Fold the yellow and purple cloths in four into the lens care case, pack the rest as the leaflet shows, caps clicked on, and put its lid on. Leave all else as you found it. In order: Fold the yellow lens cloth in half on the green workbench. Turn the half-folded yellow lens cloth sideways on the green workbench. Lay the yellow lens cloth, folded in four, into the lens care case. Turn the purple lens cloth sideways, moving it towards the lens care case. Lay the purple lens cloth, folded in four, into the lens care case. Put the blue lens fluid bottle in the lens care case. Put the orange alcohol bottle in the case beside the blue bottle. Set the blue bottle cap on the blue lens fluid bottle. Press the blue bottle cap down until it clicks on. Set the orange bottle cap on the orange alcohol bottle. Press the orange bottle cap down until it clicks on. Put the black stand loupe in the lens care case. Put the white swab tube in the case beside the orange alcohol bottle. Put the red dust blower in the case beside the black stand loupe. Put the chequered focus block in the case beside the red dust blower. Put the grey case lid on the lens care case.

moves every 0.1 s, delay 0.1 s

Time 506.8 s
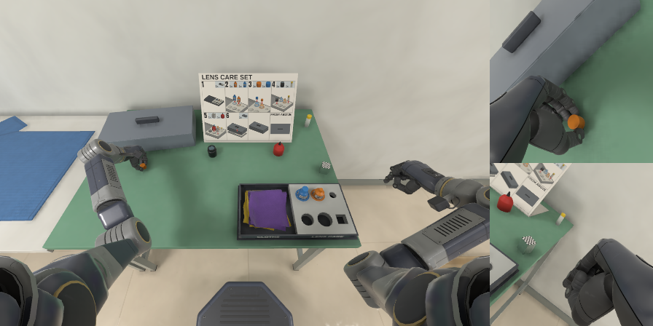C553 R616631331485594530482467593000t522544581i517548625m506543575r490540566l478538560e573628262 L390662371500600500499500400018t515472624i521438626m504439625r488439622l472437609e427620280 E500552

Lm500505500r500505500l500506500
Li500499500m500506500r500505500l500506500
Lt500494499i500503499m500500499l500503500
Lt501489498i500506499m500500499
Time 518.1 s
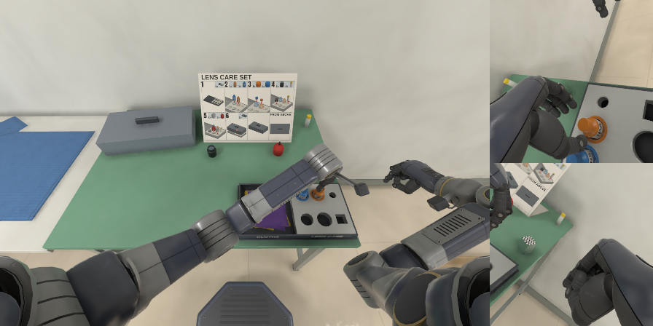C553 R615631331485594530482467593000t522544581i517548625m506543575r490540566l478538560e572628262 L566638333500600500430500429043t515482625i521425626m504424626r488424622l472422609e480612282 E500552

R491499499 L461491508500495500500
R489499499 L453493511500495500500t500503500i500497500m500498500r500497500l500497500
R488499498 L449495513499495500500
R488499498 L449496514499495501500t500502500i500498500m501497500r500498500l500498500
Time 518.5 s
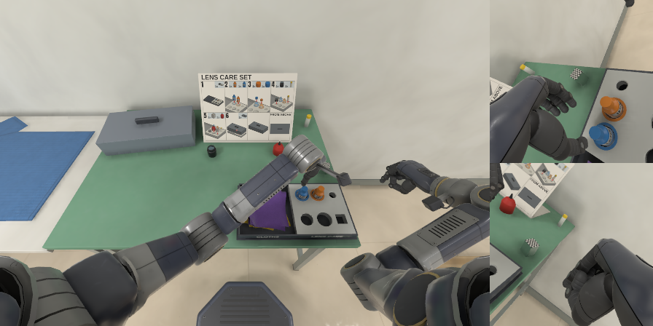C553 R612631331485594530482467593000t522544581i517548625m506543575r490540566l478538560e569630261 L548633338501600500437501423049t515485625i521421626m503422626r488421622l472418609e470618281 E500552

R487499499 L454498514500494501500
R485500500 L458499514500494500500t500502500i500498500m500498500r500498500l500498500
R481500500 L460500515500494500500
R477501500 L461500516500494501500t500502500i500498500m500498500r500498500l500498500
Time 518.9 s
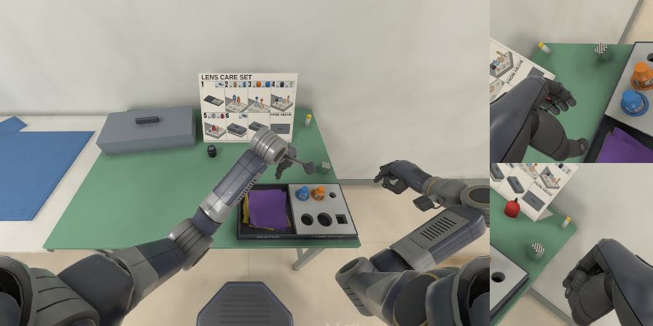C553 R607631331485594530482467593000t522544581i517548625m506543575r490540566l478538560e566631259 L530632344500600500443500418052t515487625i521420626m504419626r488419622l472417609e464621279 E500552

R474502500 L462500516500494501500
R472502501 L462500517500493500500t500502500i500498500m500498500r500498500l501499500
R471503501 L462500519500493500500
R471503501 L462501519500494500500t500502500i499498500m500498500r500498500l500498500
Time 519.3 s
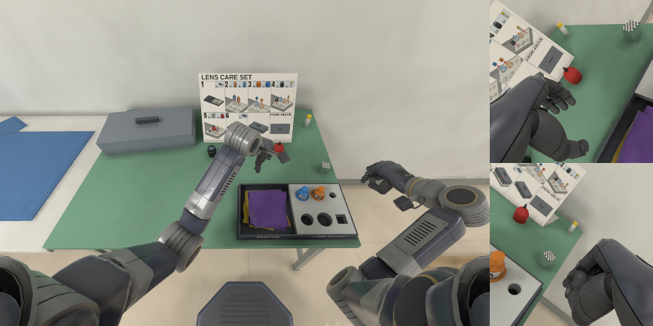C553 R596632332485594530482467593000t522544581i517548625m506543575r490540566l478538560e560633254 L513633352500600500451500413056t515489625i522418626m504417626r488417622l472415609e458623279 E500552

R472503500 L462501519500493500500l500499500
R474504500 L463501519500493500500
R477504500 L463501519501494500500
R479504499 L463502519501494501500
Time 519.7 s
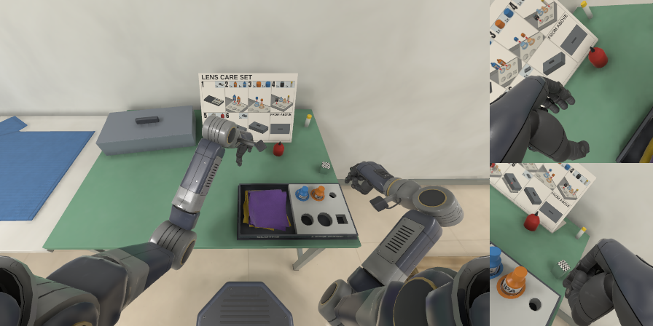C553 R583634333485594530482467593000t522544581i517548625m506543575r490540566l478538560e553635245 L495633362500600499462500408060t514490625i521416626m504416626r488415622l472413609e453623280 E500552

R480506498 L463503519500494501500
R481507499 L463504519500495500500
R483508499 L464505519500495500500
R484508499 L465505519500494500500
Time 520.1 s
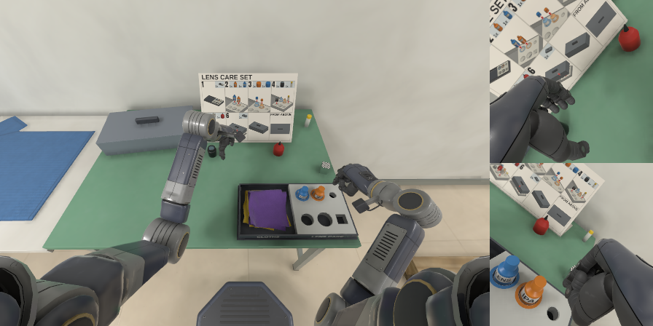C553 R574637333485594530482467593000t522544581i517548625m506543575r490540566l478538560e550635239 L478635371500600499469499405060t514490625i521416626m504416626r488415622l472413609e449621283 E500552

R485508499 L467505519501494500500
R487507499 L470505517501495500500
R490506499 L476504513500497500500
R493505499 L483502509500498500500
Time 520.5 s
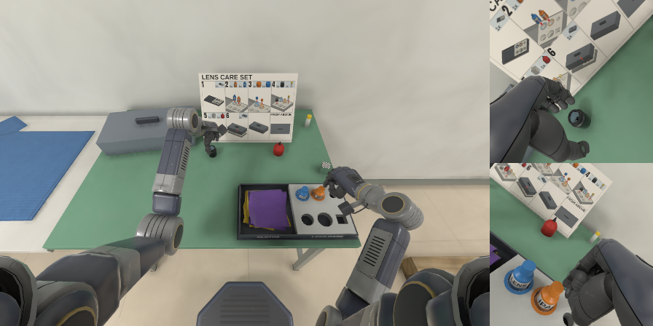C553 R568641333485594530482467593000t522544581i517548625m506543575r490540566l478538560e548635234 L464638380500600499477499403060t514490625i521416626m504416626r488415622l472413609e446619286 E500552

L490501504
L497500500501499500500
hold
hold
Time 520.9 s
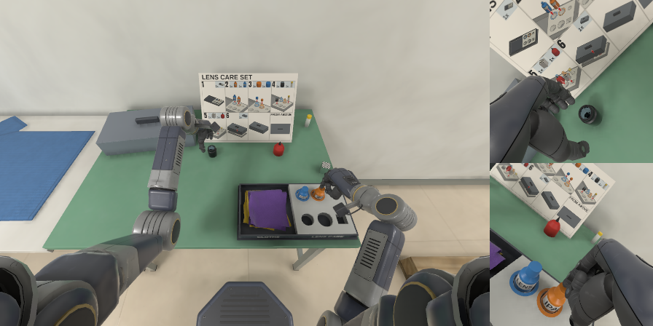C553 R567642333485594530482467593000t522544581i517548625m506543575r490540566l478538560e547634233 L461639382500600500479500402060t514490625i521416626m504416626r488415622l472413609e445619287 E500552

hold
hold
L501500499
hold
hold
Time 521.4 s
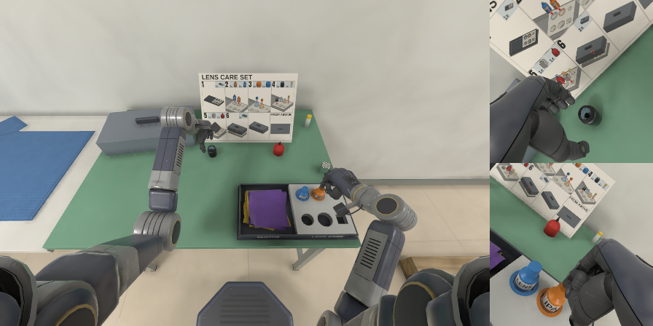C553 R567642333485594530482467593000t522544581i517548625m506543575r490540566l478538560e547634233 L461639382500600500479500402060t514490625i521416626m504416626r488415622l472413609e446619286 E500552

hold
R499501499
R499502499
R499503499
R500503499
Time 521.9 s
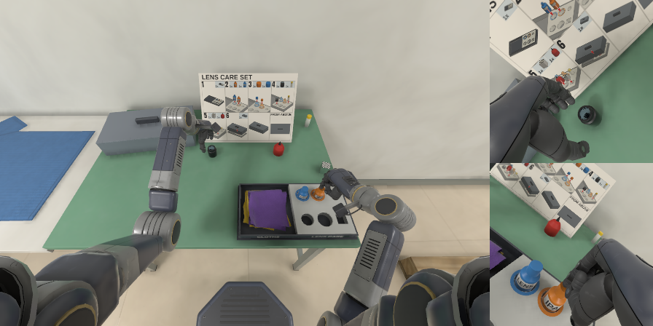C553 R567643333485594530482467593000t522544581i517548625m506543575r490540566l478538560e547634233 L461639382500600500479500402060t514490625i521416626m504416626r488415622l472413609e446619286 E500552

R500503499i500499500
R500504499
R500506499
R500507499
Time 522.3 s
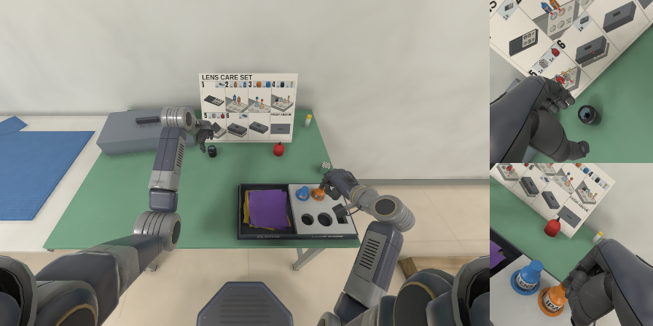C553 R567643333485594531482466592000t522544581i517548625m506543575r490540566l478538560e547634233 L461639382500600500479500402060t514490625i521416626m504416626r488415622l472413609e446619287 E500552

R500508499
R500509498
R500510498
R500511498
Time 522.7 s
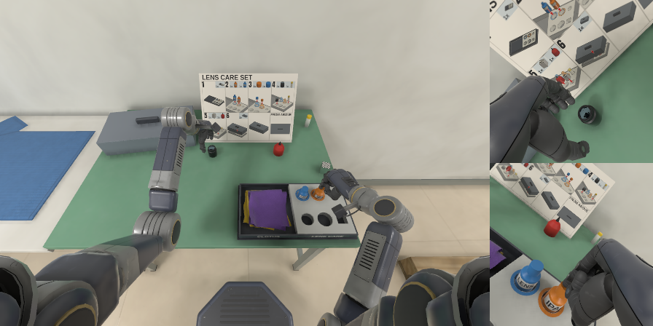C553 R567644333485593532482466592000t522544581i517548625m506543575r490540566l478538560e547634232 L461639382500600500479500402060t514490625i521416626m504416626r488415622l472413609e446619287 E500552

R500512498
R500513499
R500514499 L501500500
R500516498
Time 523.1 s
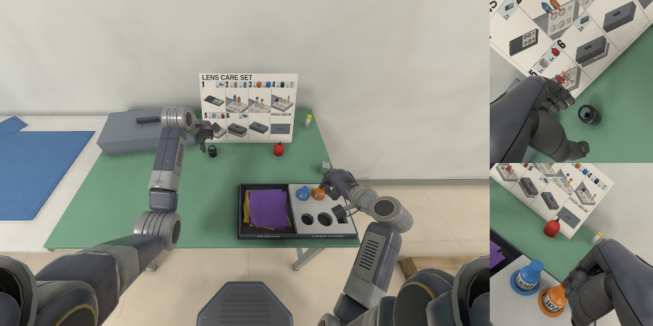C553 R567644334485593533482465592000t522544581i517548625m506543575r490540566l478538560e547634233 L461639382500600500479500402060t514490625i521416626m504416626r488415622l472413609e446619287 E500552

R500517498
R500518498
R500520498
R500521498
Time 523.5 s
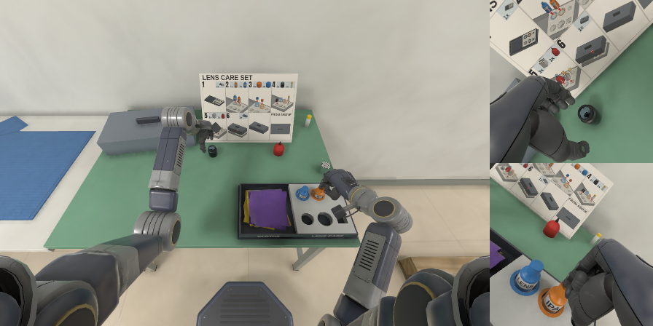C552 R567644334485593534482464592000t522544581i517548625m506543575r490540566l478538560e547634233 L462639382500600500479500402060t514490625i521416626m504416626r488415622l472413609e446619288 E500552

R500522498
R500523499
hold
hold
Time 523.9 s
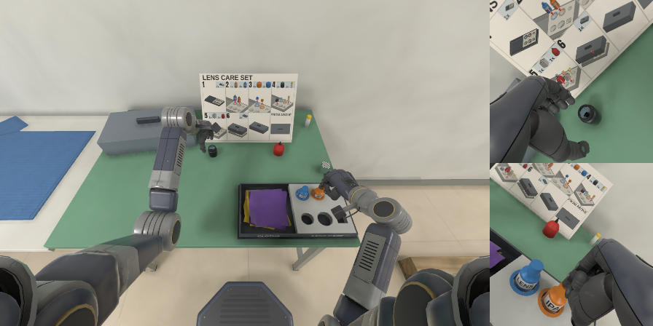C552 R567644334485593534482463591000t522544581i517549625m506543575r490540566l478538560e547634233 L462639383500600500479500402060t514490625i521416626m504416626r488415622l472413609e446619288 E500552

R500524499
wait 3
R500526499
Ri500499500
R500527498
R500529499
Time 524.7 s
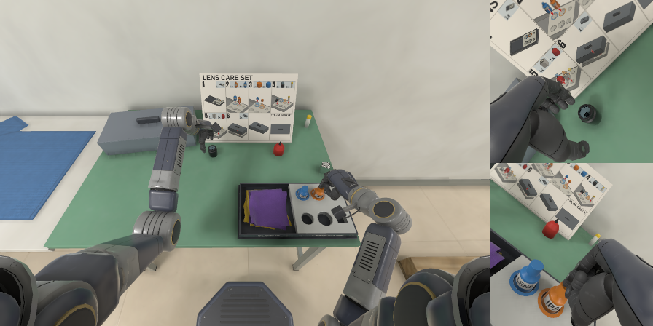C552 R568644335485592535482463591000t522544581i517550625m506543575r490540566l478538560e547634233 L462639383500600500479500402060t514490625i521416626m504416626r488415622l472413609e446619288 E500552

R500530499
Ri501497499
R500531499
R500531500i501495498
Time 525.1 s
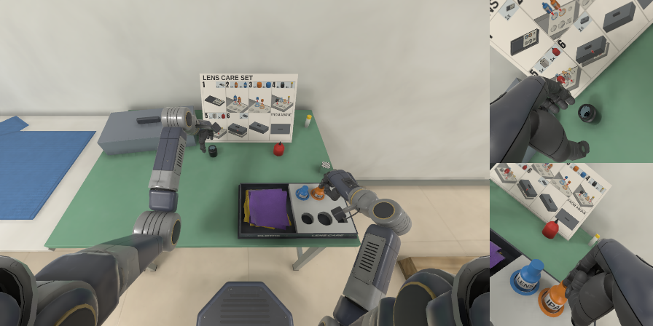C552 R568644335485592536483462591000t522544581i517551625m506543575r490540566l478538560e547634233 L462638383500600500479500402060t514490625i521416626m504416626r488415622l472413609e447619289 E500552

hold
Ri501496498
Ri501497499
Ri501496499
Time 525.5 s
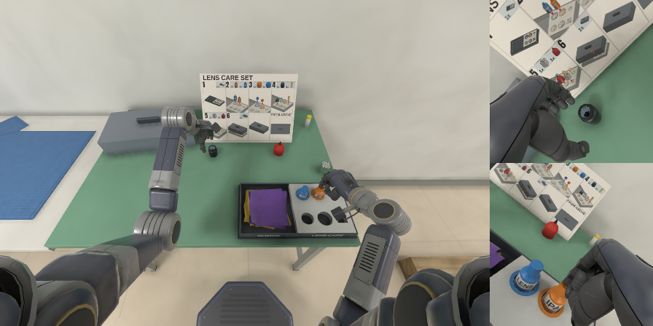C552 R568644335485592536483462591000t522544581i517551625m506543575r490540566l478538560e547634232 L462638383500600500479500402060t514490625i521416626m504416626r488415622l472413609e447619289 E500552

Ri501493498
hold
hold
R500532500i501492497
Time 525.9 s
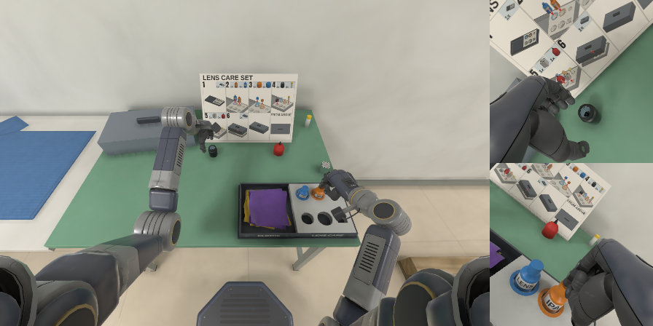C552 R568644335485592536483462591000t522544581i517550625m506543575r490540566l478538560e547634232 L462638383500600500479500402060t514490625i521416626m504416626r488415622l472413609e447619289 E500552

R500533499
R500534499i501492497
R500535499
Ri502491497
hold
Ri502490496
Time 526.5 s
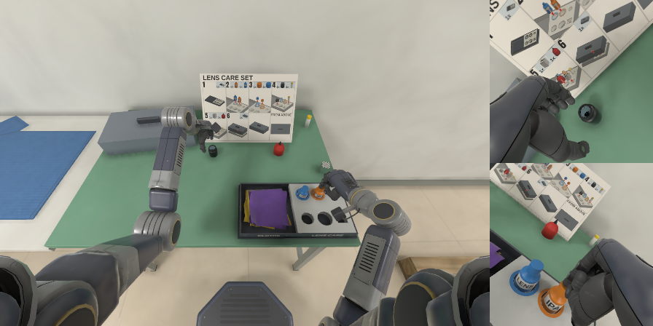C552 R568644335485592537483461591000t522544581i517550625m506543575r490540566l478538560e547634233 L462638383501600500479501402060t514490625i521416626m504416626r488415622l472413609e447619289 E500552

hold
R499535499
hold
Ri501490496
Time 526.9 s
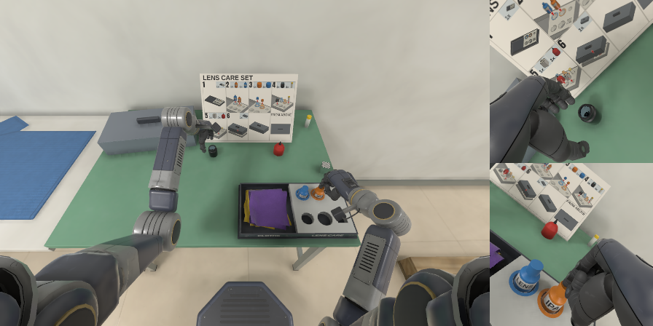C552 R568644335485592537483461590000t522544581i517549625m506543575r490540566l478538560e547634232 L462638383501600500479500402060t514490625i521416626m504416626r488415622l472413609e447619289 E500552

hold
R500534499i502489496
R500530499
R500523499
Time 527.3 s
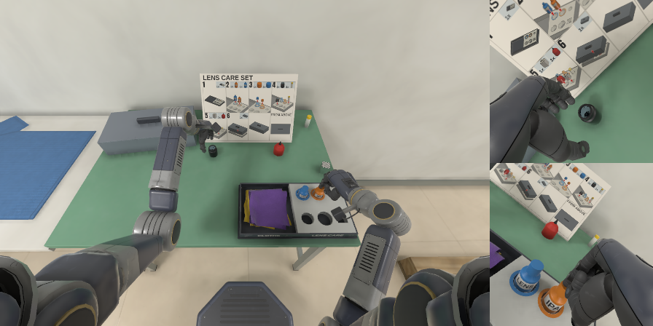C552 R568644335485592536483461591000t522544581i517549625m506543575r490540566l478538560e547634232 L462638383500600500479500402060t514490625i521416626m504416626r488415622l472413609e447619289 E500552

R500513499
R499504498
R499498497
R500493497497500500500i501492496
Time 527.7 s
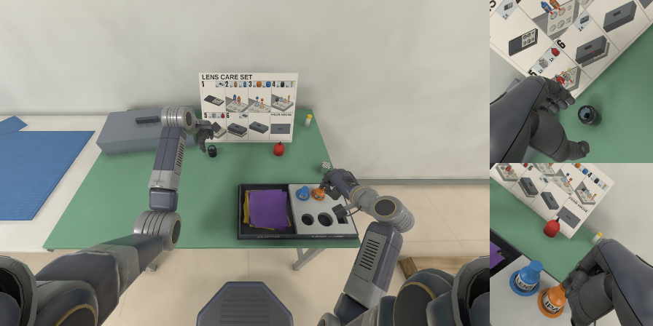C553 R567643333485594531482466592000t521544580i518545624m506543575r490540566l478538560e547634232 L461639382500600500479500402060t514490625i521416626m504416626r488415622l472413609e446619287 E500552

R499492498494501498500i501493496
R498494500490502495500i499501500
R498496502488503494500i499506503
R498497502488503494500i499507503
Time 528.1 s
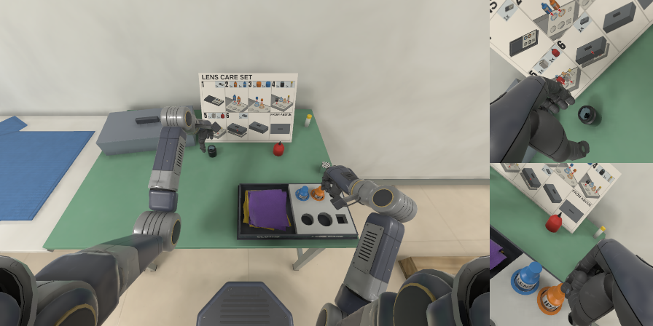C553 R566641333489597521483478596000t521544581i519540621m506543575r490540566l478538560e549635237 L461638382500600500479500402060t514490625i521416626m504416626r488415622l472413609e446619287 E500552

R498497501489503494500i499504502
R498498501490502495500i499504502
R498499500491501496500i500502501
R498500500493501497500i500501500
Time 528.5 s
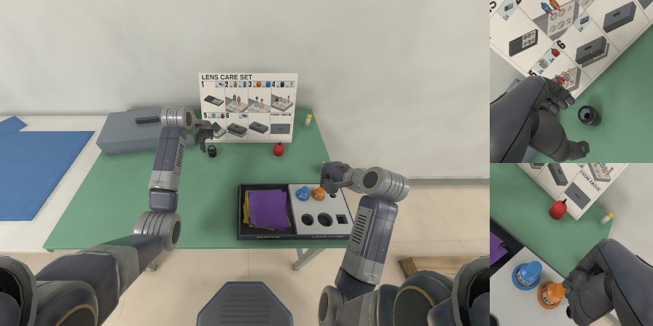C553 R566640333498600504486495599000t522544581i517547624m506543575r490540566l478538560e553635245 L461639382500600500479500402060t514490625i521416626m504416626r488415622l472413609e446619286 E500552

hold
hold
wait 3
Rt500501502i499505502
Rt499499517i498519505m499501511r500499504l500500501
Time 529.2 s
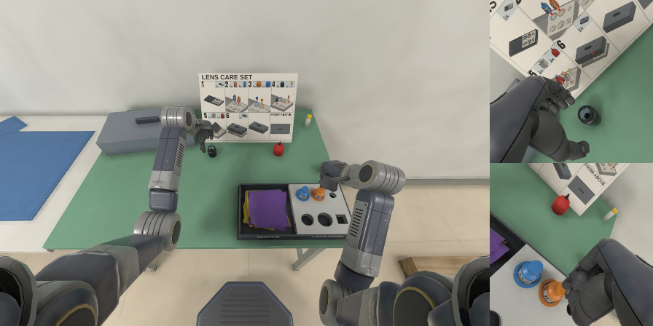C553 R566640333500600500486500599000t521544581i518546624m506543575r490540566l478538560e554634249 L461639382500600500479500402060t514490625i521416626m504416626r488415622l472413609e446619286 E500552

Rt496482538i497539505m498512533r499501524l500498514
Rt494453540i503550500m498541547r498527550l498511538
Rt495449526i504540497m499554539r497555550l494542546
Rt497461507i505524496m499545518r498564529l493563529
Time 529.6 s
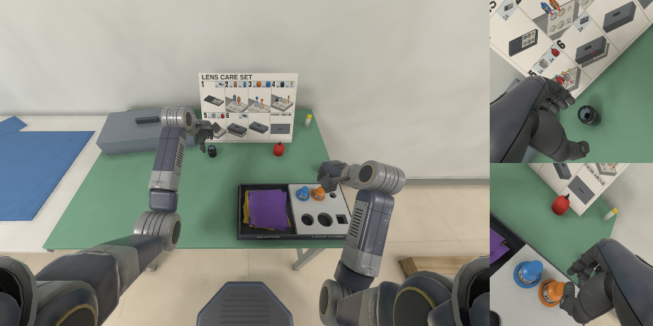C553 R566640333500600500486500599025t518528617i516581629m505555608r489541593l478536577e554634249 L461639382500600500479500402060t514490625i521416626m504416626r488415622l472413609e446619286 E500552

Rt499482498i503510497m500524502r500537508l495554505
Rt500493498m500513499r500516498l500525495
Rr500507498l501509496
Rl501504498
